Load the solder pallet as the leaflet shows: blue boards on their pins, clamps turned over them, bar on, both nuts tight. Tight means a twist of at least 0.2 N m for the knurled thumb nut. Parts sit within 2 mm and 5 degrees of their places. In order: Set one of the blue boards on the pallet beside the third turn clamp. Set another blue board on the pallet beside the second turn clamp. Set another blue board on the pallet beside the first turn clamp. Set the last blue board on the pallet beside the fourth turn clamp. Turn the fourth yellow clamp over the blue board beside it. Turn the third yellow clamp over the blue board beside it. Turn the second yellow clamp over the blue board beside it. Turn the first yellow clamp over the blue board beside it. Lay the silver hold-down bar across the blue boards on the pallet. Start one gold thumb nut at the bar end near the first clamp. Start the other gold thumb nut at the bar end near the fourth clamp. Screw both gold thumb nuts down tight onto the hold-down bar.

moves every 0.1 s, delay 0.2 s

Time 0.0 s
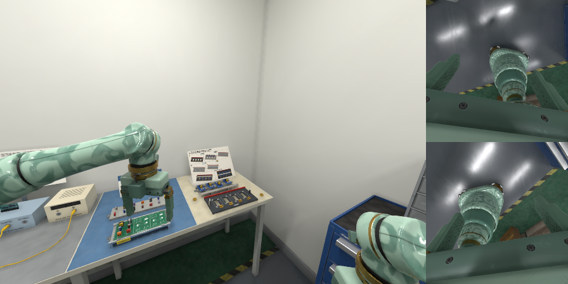C514 R571606295500600499599500485110e630559254 L454576336499600500599501485110e395536299 E509514

hold
E495510
E482535
E464569
E449598
E442612
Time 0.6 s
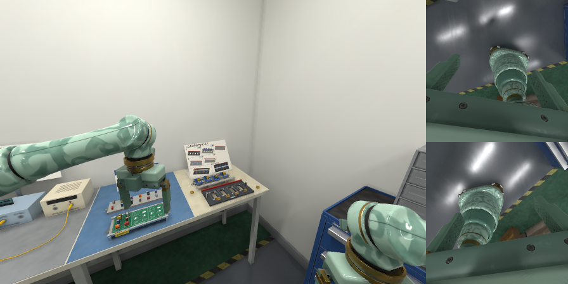C518 R568604298500600499599500489110e629558259 L450575334499600500599501489110e392534295 E506518

E446605
E459580
hold
hold
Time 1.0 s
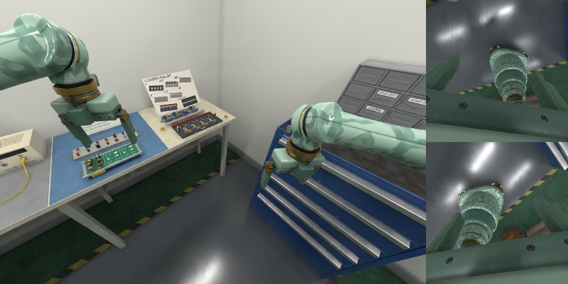C543 R551595314500600499599500512110e618548289 L428565323500600499599501512110e380525272 E493544

hold
hold
hold
hold
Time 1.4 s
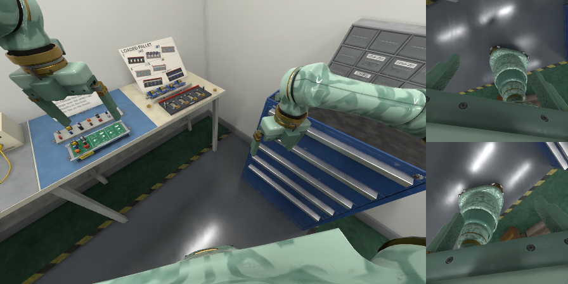C550 R546593318500600499598500517110e615546297 L422563320500600499599501517110e378523266 E490550

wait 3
B502500501
B504499501
R500500500 L500500500 B505499502
B506499502
B508499502
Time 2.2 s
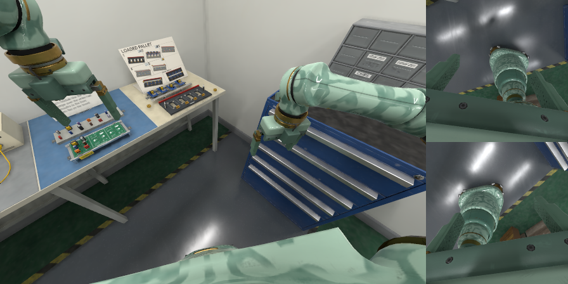C550 R546593318500600499598500517110e615546297 L422563320500600500599500517110e378523266 E490550

B509499503
B510498503
B511498503
B512498504
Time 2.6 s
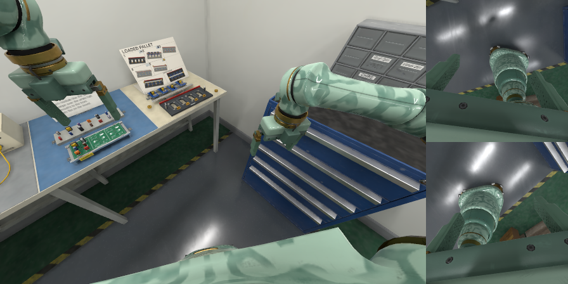C550 R546593318500600499598500517110e615546297 L422563320500600499599501517110e378523266 E490550

B513498505
B514498505
B516498505
B517497505
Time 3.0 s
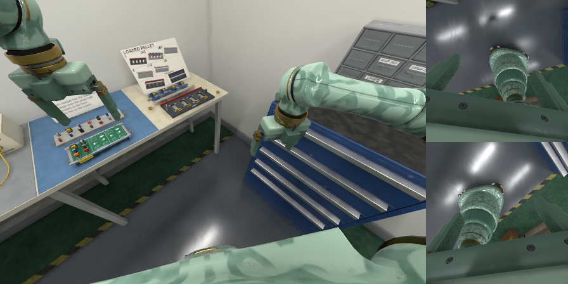C550 R546593318500600499598500517110e615546296 L422563320500600499598501517110e378523266 E490550

B518497505
B519497506
B520497507
B521497507
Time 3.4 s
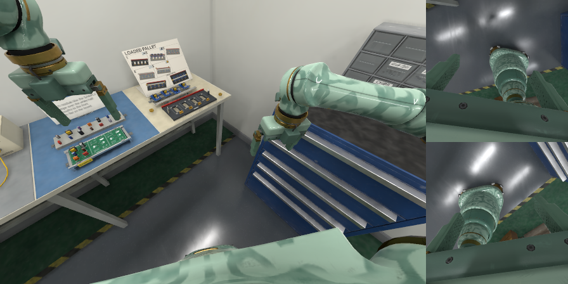C550 R546593318500600499598500517110e615546296 L422563320500600499599501517110e378523265 E490550

B522496507
B522496507
B523496507
B524496508
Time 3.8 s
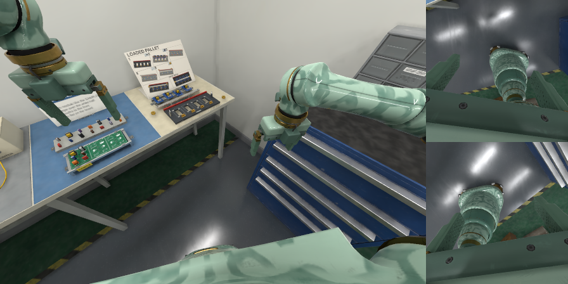C550 R546593318500600499598500517110e615546296 L423563320500600499599500517110e378523265 E490550

B525496508
B526496508
B527496509
B528496509
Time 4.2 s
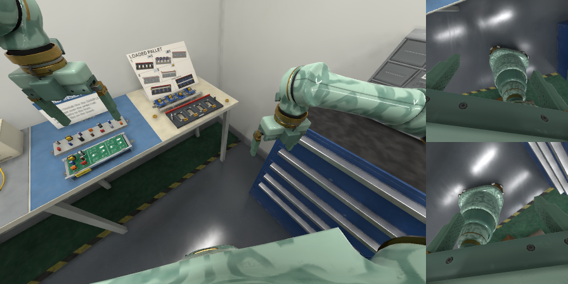C550 R546593318500600499598500517110e615546296 L422563320500600499599500517110e378523265 E490550

B528496509
B528496509
B529495509
B529495509
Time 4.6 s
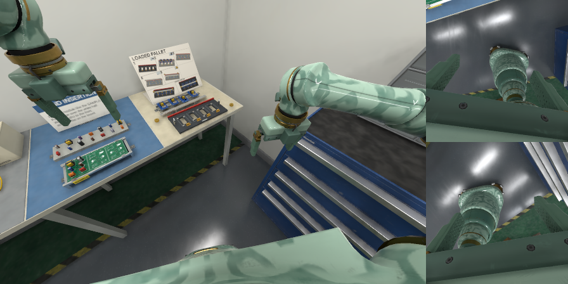C550 R546593318500600499598500517110e615546295 L422563320500600499599501517110e378523265 E490550

B530495510
B530495510
B530495510
B531496510
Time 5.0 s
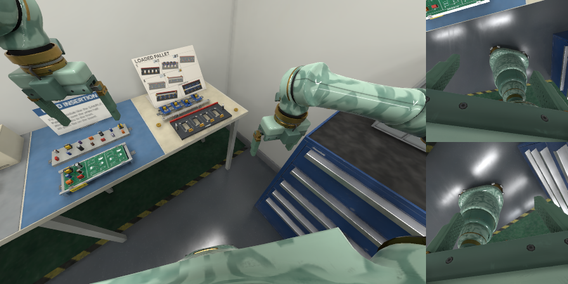C550 R546593318500600499598500517110e615546295 L422563320500600499599501517110e378523265 E490550

B531496510
B531495510
B531495510
B531495510
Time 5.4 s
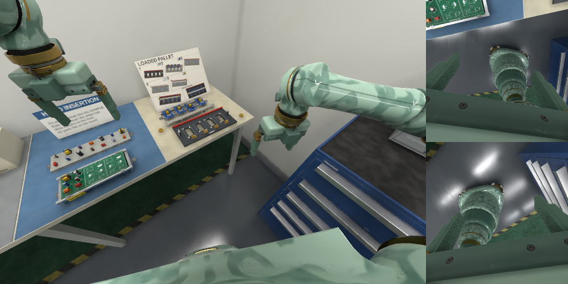C550 R546593318500600499598500517110e615546297 L422563320500600499599501517110e378523266 E490550

B531495510
B531495510
B531495510
B531495510
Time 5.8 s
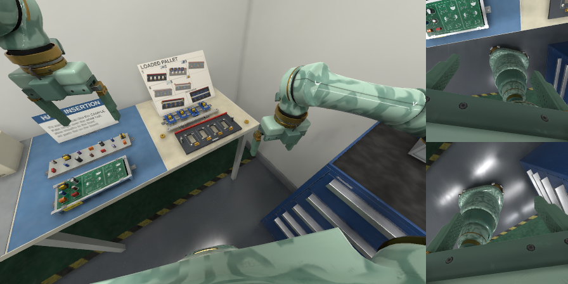C550 R546593318500600499598500517110e615546297 L422563320500600499599501517110e378523266 E490550

B531495509
B530496509
B530496510
B530495510
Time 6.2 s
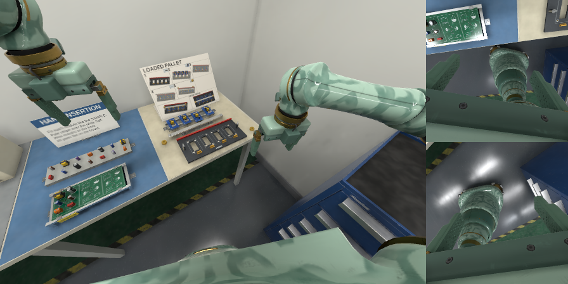C550 R546593318500600499598500517110e615546297 L422563320500600499599501517110e378523266 E490550

B529495509
B529496509
B528496509
B527495509
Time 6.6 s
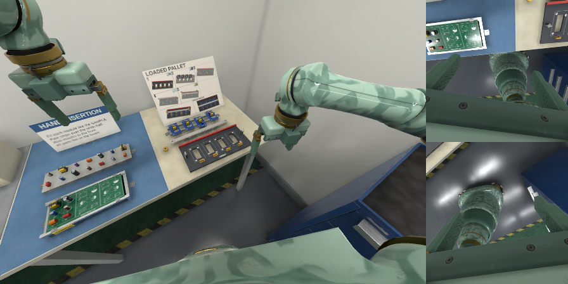C550 R546593318500600499598500517110e615546297 L422563320500600499599501517110e378523266 E490550

B527495509
B527496508
B526496508
L499500500 B525496508
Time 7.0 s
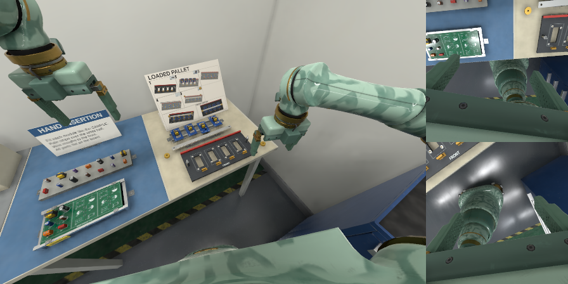C550 R546593318500600499598500517110e615546296 L422563320500600499599501517110e378523265 E490550

B524497508
B523497507
B522496507
B521496507
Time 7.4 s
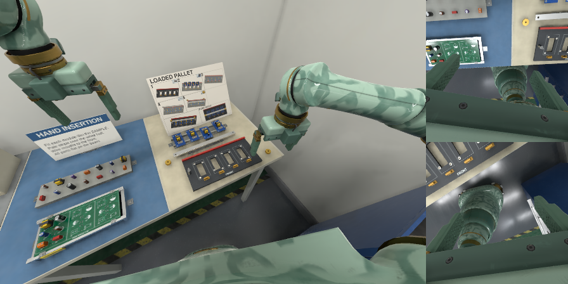C550 R546593318500600499598500517110e615546297 L422563320500600499598501517110e378523266 E490550

B520497507
B520497506
B519497506
B517497506
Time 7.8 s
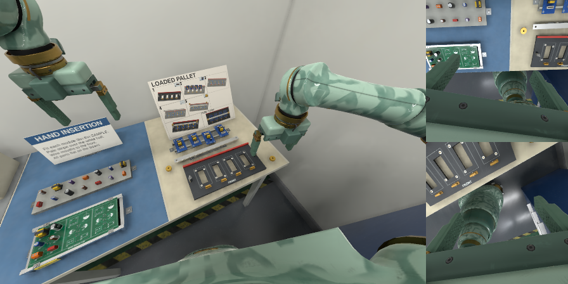C550 R546593318500600499598500517110e615546296 L422563320500600499599501517110e378523265 E490550

B516497505
R500499499 B515498505
B514498505
B513498504
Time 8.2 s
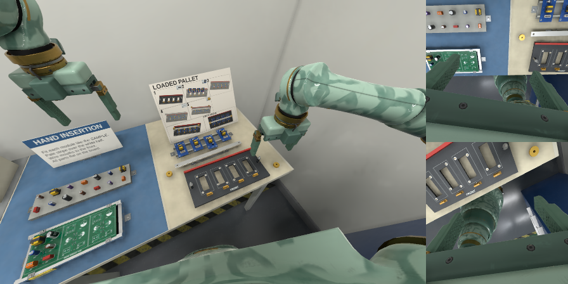C550 R546593318500600499598500517110e615546297 L422563320500600499599501517110e378523266 E490550

B512498503
B511498503
B509498503
B508499503
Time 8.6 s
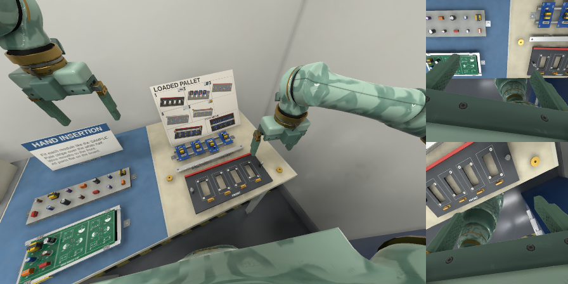C550 R546593318500600499598500517110e615546297 L422563320500600499599501517110e378523265 E490550

B507499502
B505499502
B504499502
B503500501
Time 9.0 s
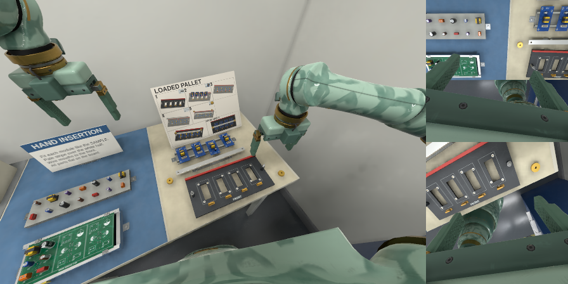C550 R546593318500600499598500517110e615546297 L422563320500600499599500517110e378523266 E490550

hold
hold
hold
hold
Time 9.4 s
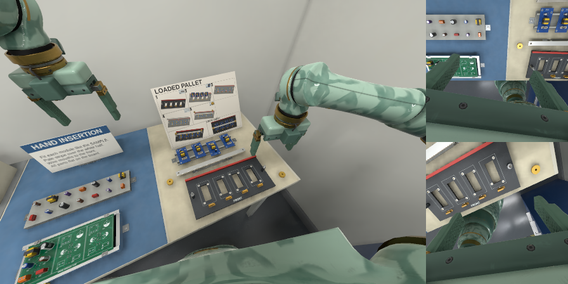C550 R546593318500600499598500517110e615546297 L422563320500600499599500517110e378523266 E490550

hold
hold
R500501500 L500501500
R500507500e501499501 L500507500e500498499
R500516500e502502503 L500516500e499501498
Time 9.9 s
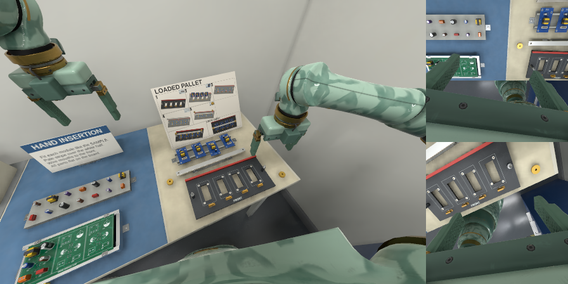C550 R546593318500600499598500517110e615546297 L422563320500600499599501517110e378523266 E490550

R500523500e502510504 L499524501e498508499
R500527500e502515504 L499527501e498514500
R500525500e501516504 L500525500e498515500
R500522499e501517504 L500522498e498515500
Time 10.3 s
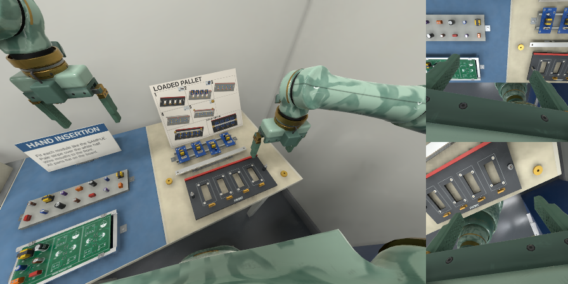C550 R546594317500600499598500517110e615543297 L423564319500600499599501517110e378519264 E490550

R500517499e501515504 L500516498e498513500
R500509499e501508503 L500508499e499507499
Re501501501 L500501499e500500499
hold
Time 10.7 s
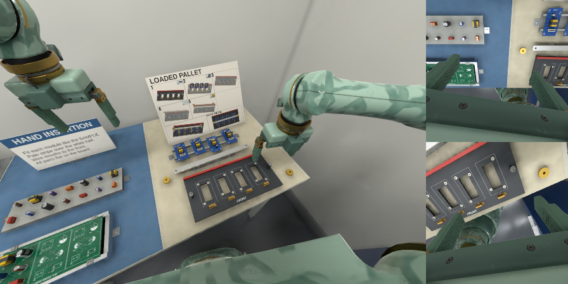C550 R547594313500600499598500517110e617540295 L423564315500600499599500517110e377515260 E490550

hold
hold
R499501502500500500460
R495504510500499500460
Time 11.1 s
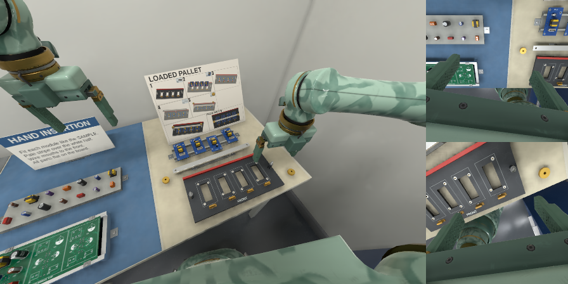C550 R547593313500600500599500517110e617539295 L423563314500600499599500517110e378514260 E490550

R489507520500497500460
R483512531500496500476
R479515540500495500500 L500500500
R477516543500494500500
